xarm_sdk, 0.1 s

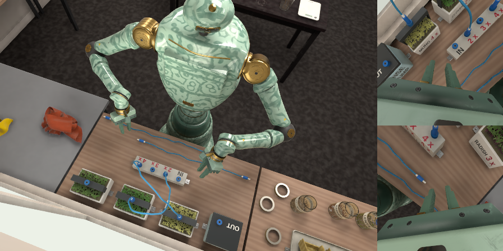R 367 -253 128, 36 13 -92, 81 -54 24, 26. L 450 175 170, 50 -26 -83, -79 -54 -30, 26. Base. Camera 747 139 1226, -43 -8 -90, -34 94 7
right.set_servo_cartesian([366.7, -252.6, 127.6, 165.4, -17.3, 60.7])
right.set_gripper_position(202)
left.set_servo_cartesian([450.2, 175.1, 169.9, -160.0, -28.3, -65.3])
left.set_gripper_position(204)
base.move(0.0, 0.0, 0.0)

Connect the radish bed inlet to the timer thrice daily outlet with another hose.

right.set_servo_cartesian([354.0, -274.3, 128.4, 165.7, -9.6, 64.4])
left.set_servo_cartesian([422.3, 169.9, 164.9, -161.8, -18.9, -67.6])
